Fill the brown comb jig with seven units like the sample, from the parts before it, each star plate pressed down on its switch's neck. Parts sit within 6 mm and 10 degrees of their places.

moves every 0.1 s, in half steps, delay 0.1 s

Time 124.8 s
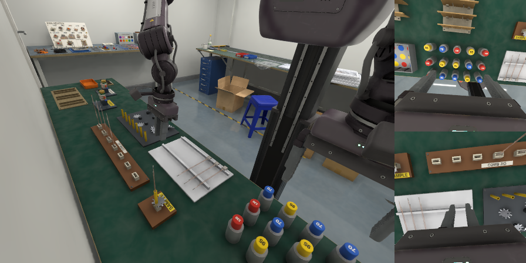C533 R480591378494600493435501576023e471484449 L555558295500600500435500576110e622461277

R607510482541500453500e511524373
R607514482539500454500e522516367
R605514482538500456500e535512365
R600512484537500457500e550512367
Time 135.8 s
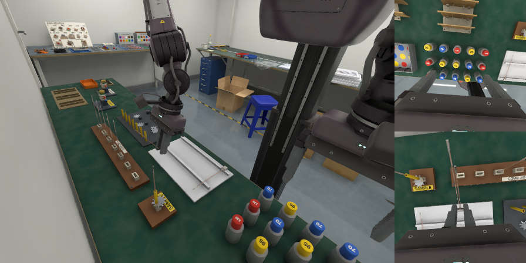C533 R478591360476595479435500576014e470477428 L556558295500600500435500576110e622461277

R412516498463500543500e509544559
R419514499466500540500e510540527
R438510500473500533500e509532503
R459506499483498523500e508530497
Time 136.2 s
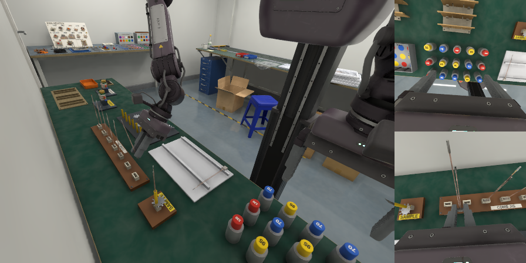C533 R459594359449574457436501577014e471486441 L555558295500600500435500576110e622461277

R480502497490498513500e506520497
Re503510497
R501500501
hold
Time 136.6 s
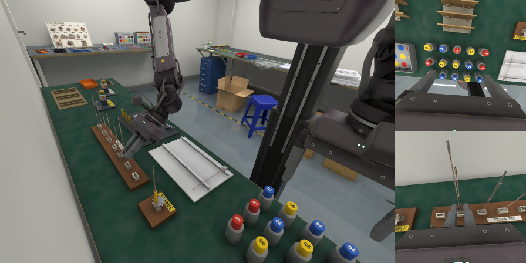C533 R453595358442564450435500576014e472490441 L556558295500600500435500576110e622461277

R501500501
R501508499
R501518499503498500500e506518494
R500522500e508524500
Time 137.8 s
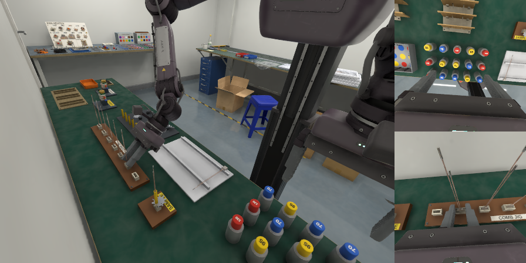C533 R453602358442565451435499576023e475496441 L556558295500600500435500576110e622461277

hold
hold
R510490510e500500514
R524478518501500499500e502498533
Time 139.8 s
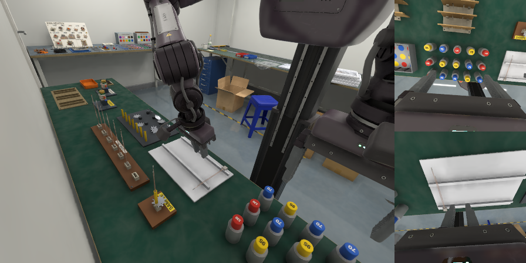C533 R515592361527593524435500576023e480494408 L556558295500600500435500576110e622461277

R578506501532500462500e576512403
R559504500524502470500e569512425
R538500498514502483500e552506450
R517498503506500491500e530502473
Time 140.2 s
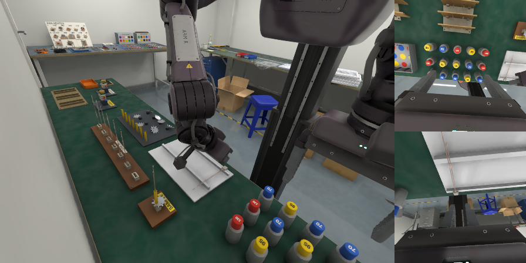C533 R531594360550575544435500576023e494495389 L556558295500600500435500576110e622461277

hold
hold
hold
hold
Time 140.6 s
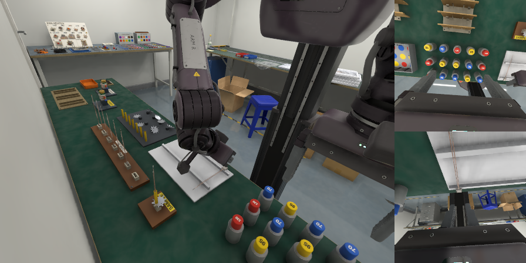C533 R533594360553571546435500576023e497495386 L556558295500600500435500576110e622461277

hold
R503508503500500500500
R501520504501500499500
R501534504e538514476
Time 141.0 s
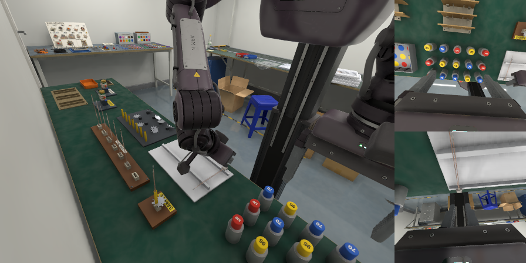C533 R533595360553571546435500576023e498496385 L556558295500600500435500576110e622461277

R501542504501500499500e548520474
R500534503
R503522503500500500486
R501510504
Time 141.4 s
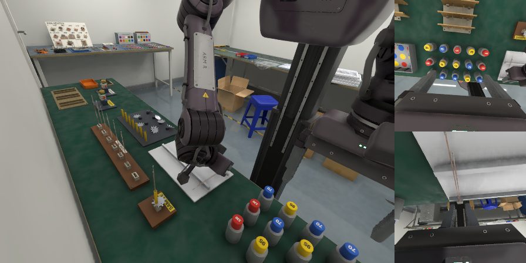C533 R533603360554570547435500576023e506500381 L556558295500600500435500576110e622461277

hold
hold
hold
hold
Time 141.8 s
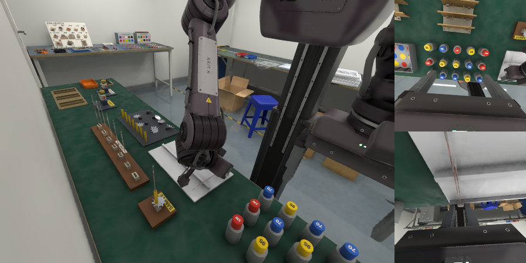C533 R534604360554570547434500576023e508501381 L556558295500600500435500576110e622461277

hold
hold
R500496506499500501495
R500482506
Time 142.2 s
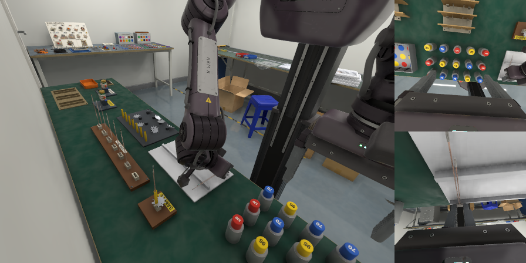C533 R533604360554570547434500576014e508501381 L556558295500600500435500576110e622461277

R496468507499500501500
R470462504489500514500
R445460496475500528500
R424464489466500537500
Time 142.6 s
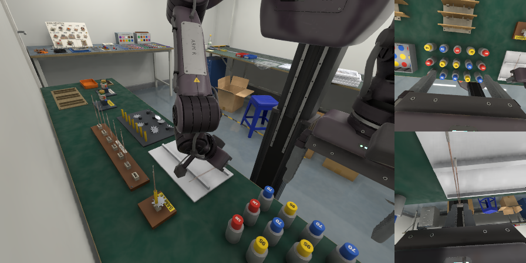C533 R529598360547577542434499576014e498496386 L556558294500600500435500576110e622461277

R418470489465500541500
R418476486463500543500
R418478486463500543500
R416484488463500543500
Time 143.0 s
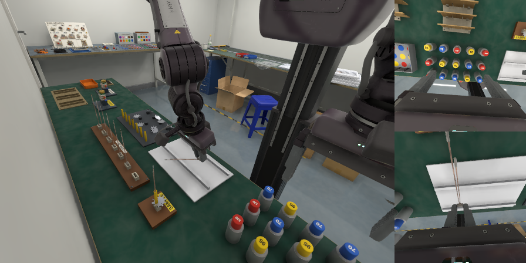C533 R512593357524595521435500576014e480484401 L555558295500600500435500576110e622461277

R415492489462500544500
R415500489462500544500
R414508488465500544500e485494538
R414516488463500543500e489508540
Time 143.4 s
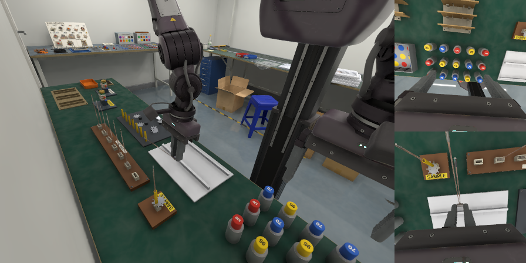C533 R494590353491599492435500576014e473478413 L556558295500600500435500576110e622461277

R415520486462498544500e492530551
R416522488462498544500e497540548
R419522491465500541500e502540535
R436518496473500533500e504536524
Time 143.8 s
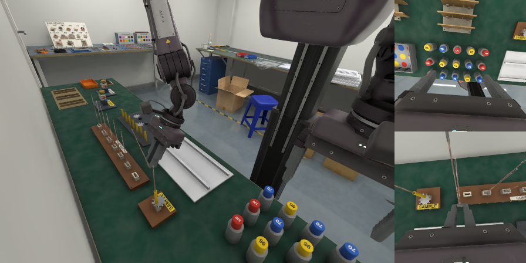C533 R475594350460585466435500576014e472482423 L556558295500600500435500576110e622461277

R459512499480500523500e506528511
R479504499e504516501
Re503508497
hold
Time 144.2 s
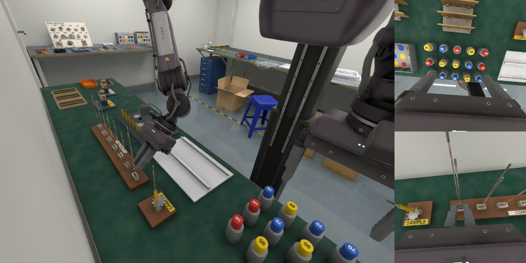C533 R464597349446571454435500576014e472488427 L556558295500600500435500576110e622461277

R503502503499500501500
hold
hold
R500512500503500500500e506518503
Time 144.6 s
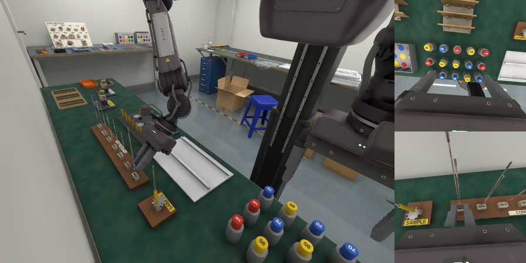C533 R465597349446570454435500576014e472488427 L556558295500600500435500576110e622461277

R500526497506500500500e510534504
R500526500e510530504
R501518501500500500510e508522500
R500508503499500501509e506512500
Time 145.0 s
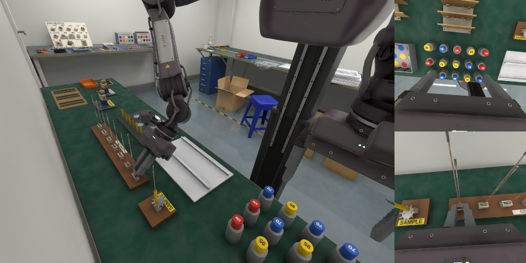C533 R464602348446572456435498576014e474493427 L556558295500600500435500576110e622461277

hold
R501498501
hold
hold
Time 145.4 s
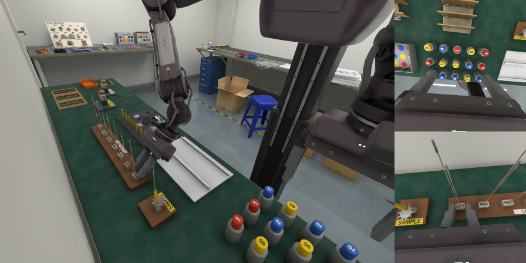C533 R464603348446571456435498576024e475495428 L556558295500600500435500576110e622461277

hold
hold
hold
R510490510e499502516
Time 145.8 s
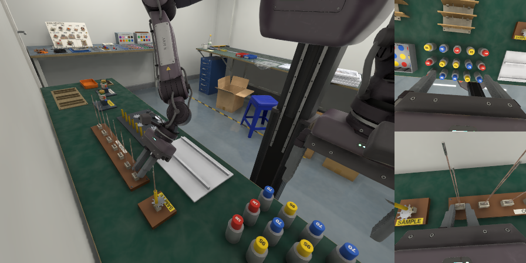C533 R464603348446571456435498576023e475495428 L556558295500600500435500576110e622461277

R521478521500500500523e496500533
R530466544e495496551
R536458563496500501500e495490571
R532460582492500503500e501492582
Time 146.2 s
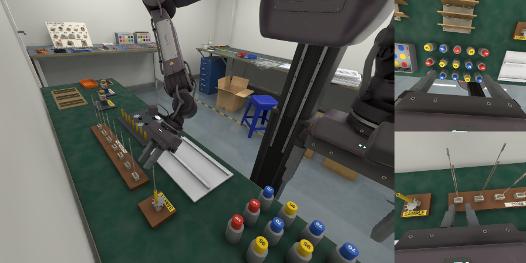C533 R468599353446571456435498576024e474494435 L556558295500600500435500576110e622461277

R523466593492500506500e508496583
R519472597490500507500e516504583
R518482599489500506500e525512583
R518494599489498509500e533518580
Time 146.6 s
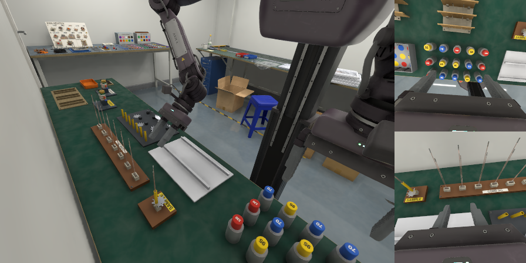C533 R474591375443566451436502576046e475493454 L556558295500600500435500576110e622461277

R519502600489498509500e540520576
R518510602489500509500e543518573
R519514600490500507500e543514565
R519516600490500507500e543510556
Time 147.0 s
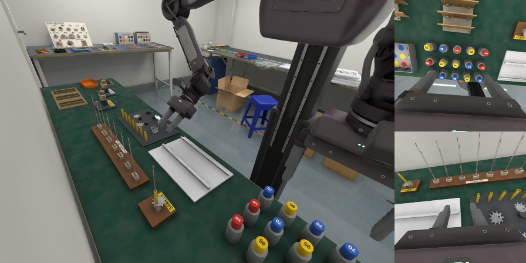C533 R478592397441559446435504576046e483496471 L556558295500600500435500576110e622461277

R519516597490500507500e541508549
R518516596490500507500e537508539
R518516588490500504500e531508531
R515512568493500504500e527508524
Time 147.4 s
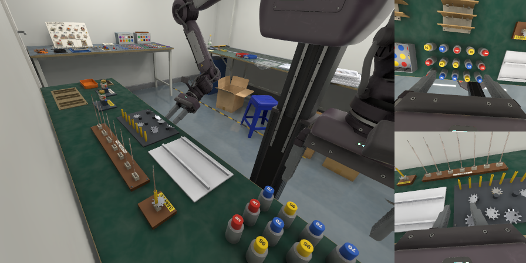C533 R482595418438552441435507575046e492498483 L556558295500600500435500576110e622461277

R509506542496500504500e520506517
R506502520
hold
hold
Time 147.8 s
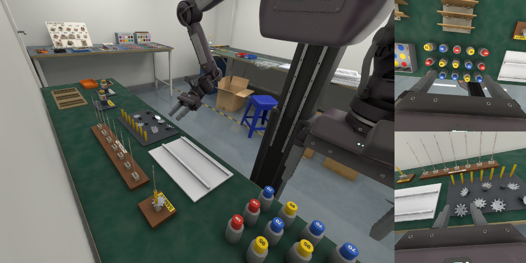C533 R483597426437549440434508575046e497499487 L555558295500600500435500576110e621461277

hold
hold
hold
R499506499500500500497
R494516494
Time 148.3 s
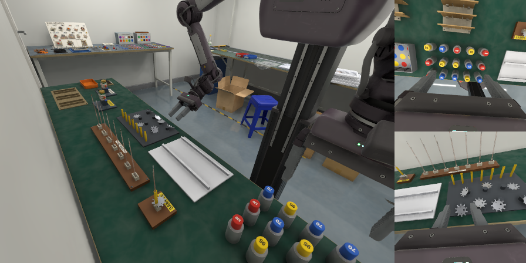C533 R483597426437550440434508575046e496499486 L555558295500600500435500576110e621461277

R491528489
R490534487
R491528492
R496520496
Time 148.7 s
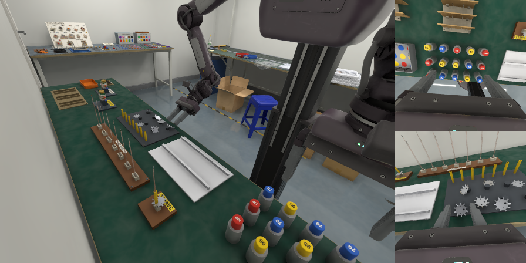C533 R481603424437549440434508575043e497503484 L555558295500600500435500576110e621461277

R501510499
R503502500
hold
R500498500499500501479
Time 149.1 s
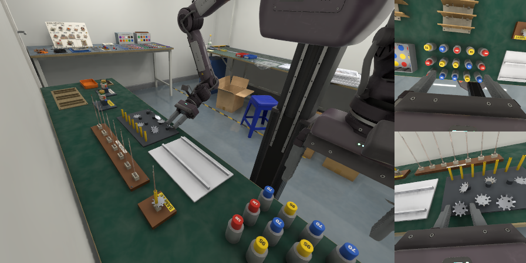C533 R480606423437550440434508575043e498506483 L555558295500600500435500576110e622461277

hold
hold
hold
hold
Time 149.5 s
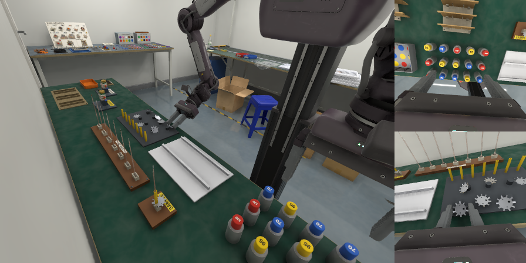C533 R480606423437549440434508575035e498506483 L555558295500600500435500576110e622461277

hold
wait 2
R506482503
R507464501501500499500
R501452473507500496500
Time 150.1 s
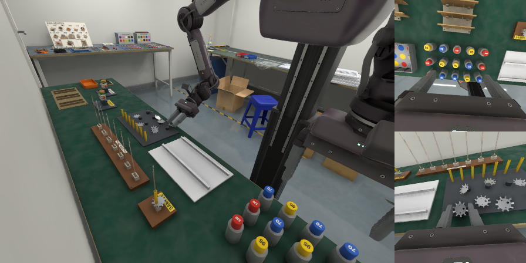C533 R480604423437549440434508575035e498505483 L555558295500600500435500576110e622461277

R495444442510500493500
R491442421510500490500
R488444412511500489500
R487448411514500489500
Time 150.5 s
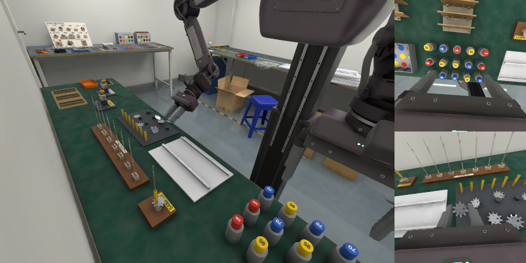C533 R479591410440557444435506576035e493495486 L555558295500600500435500576110e621461277

R488450410514498489500
R490452411513498487500
R490454411513500487500
R490460417511500489500
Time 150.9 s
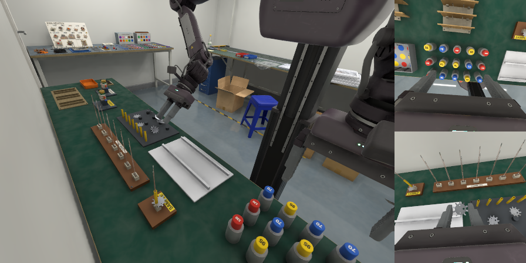C533 R476582392445567450435504576035e489489484 L555558295500600500435500576110e622461277

R491466424511498489500
R491468427513498490500
R492472431511500491500e471522441
R491474432511500491500
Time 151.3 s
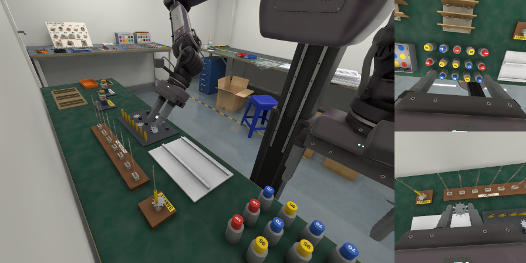C533 R474573374451575456435503576035e485491477 L555558295500600500435500576110e622461277

R490474428513498490500
R490472425513500487500
R493476436511500489500
R497482455510500493500
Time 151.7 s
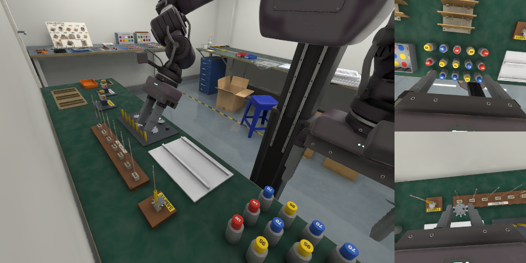C533 R470566355458582462435502576035e480499459 L555558295500600500435500576110e622461277

R501490479
R501496496
R503498503
hold
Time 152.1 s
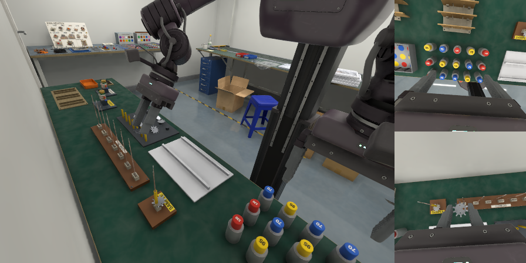C533 R470565350459585465435500576035e479503449 L556558295500600500435500576110e622461277

R501500501501500499500
R491500494
R477498483
R473498479
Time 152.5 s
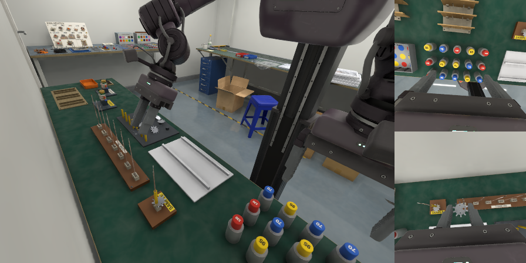C533 R469565349460585466435500576035e478503448 L556558295500600500435500576110e622461277

R477500480
R486506489
R496514499
R501518501
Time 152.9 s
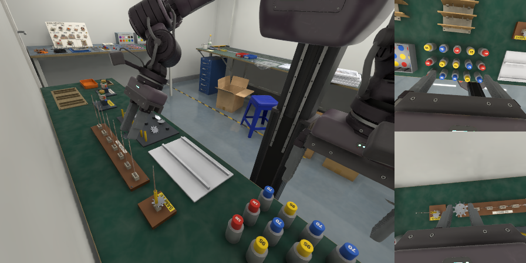C533 R464566345460585466435500576035e478503445 L556558295500600500435500576110e622461277

R503520503
R501520504
R497522506
R497524506
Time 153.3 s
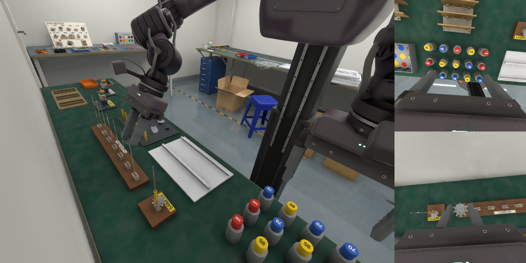C533 R464570345460585466435500576035e479504445 L556558295500600500435500576110e622461277

R500526506
R501536501
R503548500
R504560501
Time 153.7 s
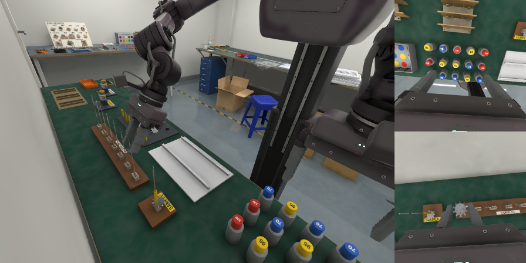C533 R464578346460585466435500576035e479505446 L556558295500600500435500576110e622461277

R504568501
R501566501
R500560503
R503548503
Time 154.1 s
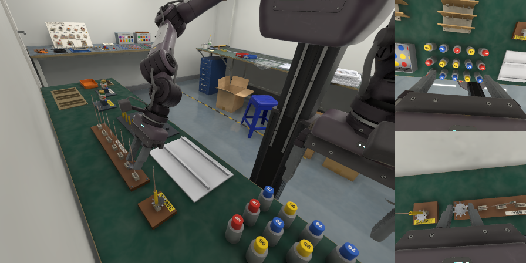C533 R464593345460585466435500576035e481508444 L556558295500600500435500576110e622461277

R503532503
R501518501
R501512501500500500510
R501508501500500500509
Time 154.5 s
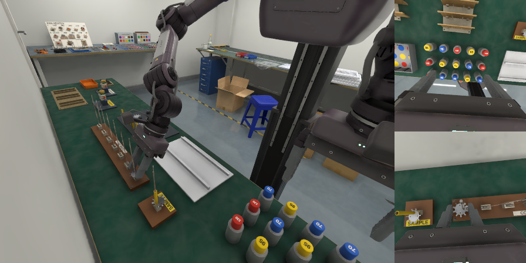C533 R464600345460585466435500576035e482510443 L556558295500600500435500576110e622461277

hold
hold
hold
hold
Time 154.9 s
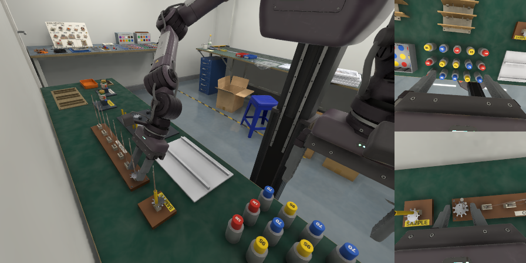C533 R464601345460585466435500576044e483510442 L556558295500600500435500576110e622461277

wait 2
R511486511
R521474524499500501503
R526466548
R525464575
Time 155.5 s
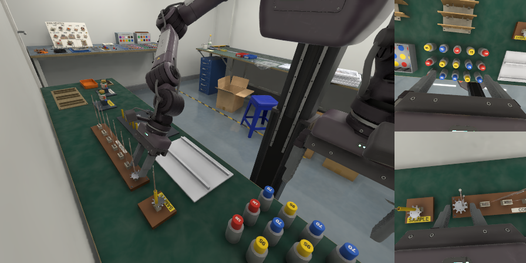C533 R466598348460585466435500576044e482509445 L556558295500600500435500576110e622461277

R516470595500502500500
R506478605
R501484607501502499500
R501488607
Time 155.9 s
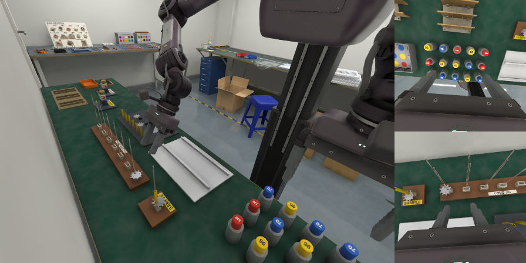C533 R469592367459585466436500577047e482501463 L556558295500600500435500576110e622461277

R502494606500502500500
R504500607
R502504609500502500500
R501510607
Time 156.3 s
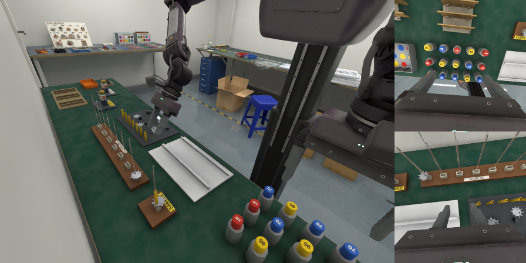C533 R469590391459585467437500578047e486488480 L555558295500600500435500576110e622461277

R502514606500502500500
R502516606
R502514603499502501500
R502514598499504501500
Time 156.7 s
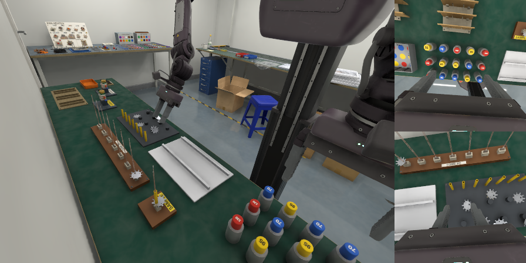C533 R469593415459585468438500579047e491477491 L555558295500600500435500576110e622461277

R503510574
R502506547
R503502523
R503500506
